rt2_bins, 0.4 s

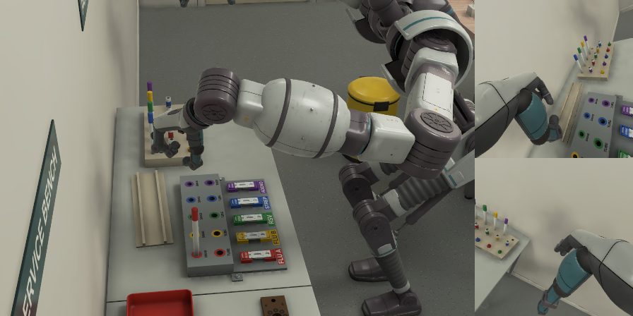R 659 -160 283, 0 0 -100, 100 0 0, 119, tips 21 -14 152, 30 130 154, 6 130 155. L 779 542 186, 3 -3 -100, -75 66 -5, 16, tips 24 -33 133, 26 -83 135, 9 -54 93. Camera 792 1739 1014, -10 -82 -57, -99 11 1

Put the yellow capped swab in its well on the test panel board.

0 128 128 128 128 128 128 0 128 128 128 128 128 128 128 128 128 141 54 127 128 128 128 221 128 128 128 128 128 128 128 128 128
